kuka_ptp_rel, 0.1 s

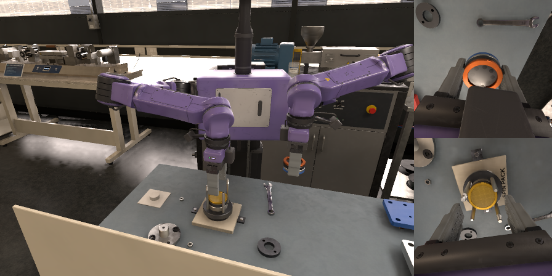R joints 111 37 76 115 -45 -99 29, 419 -83 120, 0 0 -100, -97 25 0, 70. L joints 131 45 64 121 -34 -96 -8, 398 133 171, 0 0 -100, -97 25 0, 59. Torso joints 721. Base. Camera 1064 -57 557, -91 -7 -41, -7 100 -2

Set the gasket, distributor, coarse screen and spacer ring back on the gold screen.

R: PTP_REL {A1 -0.34, A2 2.09, A3 0.49, A4 -1.01, A5 0.52, A6 -1.92, A7 -5.37}
L: PTP_REL {A1 -0.87, A2 -3.69, A3 1.01, A4 -2.11, A5 0.32, A6 0.90, A7 1.04}
L: GRIP(48.5)
